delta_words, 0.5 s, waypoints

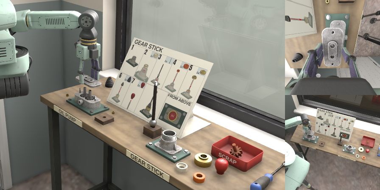R -196 585 1493, -1 100 1, -73 0 -69, 55. Base. Camera 700, 2 40 92, 100 -5 0

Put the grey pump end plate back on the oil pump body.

R down 10 near 29 tipnear 1 ccw 1 close 9 B500500500
